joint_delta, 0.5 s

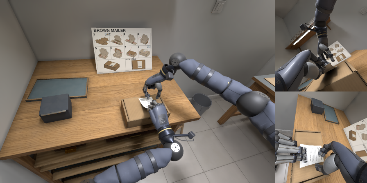R joints 83 16 -77 54 92 -74 -17, 652 -55 938, -23 -10 -97, 56 80 -21, 31, tips 15 24 125, 24 70 125, 6 69 125, -10 40 66, -21 39 60. L joints 47 14 -80 102 -46 -83 86, 585 -33 940, 85 0 -53, -53 -4 -85, 0, tips 14 -39 124, 24 -49 125, 7 -51 125, -10 -43 56, -22 -42 51. Torso joints 656. Base. Camera 229 212 1437, 66 -28 -70, -29 -95 11

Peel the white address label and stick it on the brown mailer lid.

R482493485495498528497501t500500500i500500500m500500500r500500500l500500500 L483500491490480502516500t500490497i498506498m499506496r500500500l500500500 B500500500
